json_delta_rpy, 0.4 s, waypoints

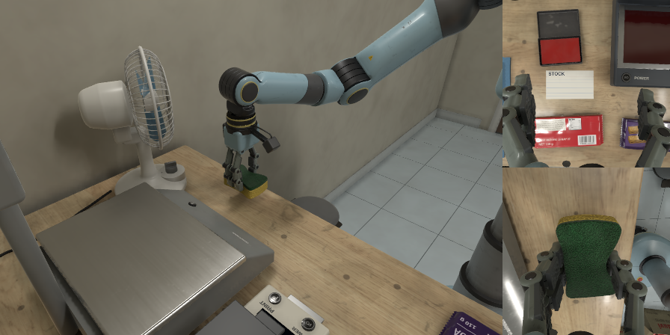R 486 -521 68, -1 0 -100, -100 1 1, 44. L 623 241 200, 50 0 -87, 0 -100 0, 104. Camera 952 -29 536, -59 -59 -54, -70 72 -2

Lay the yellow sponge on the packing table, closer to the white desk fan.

{"right": {"position": {"x": 0.6, "y": -0.2, "z": -32.2}, "rotation": {"roll": 0.1, "pitch": -0.4, "yaw": 0.5}, "grip": 0.41}, "left": {"position": {"x": 0.7, "y": -0.1, "z": -0.6}, "rotation": {"roll": 0.0, "pitch": 0.1, "yaw": 0.0}}}
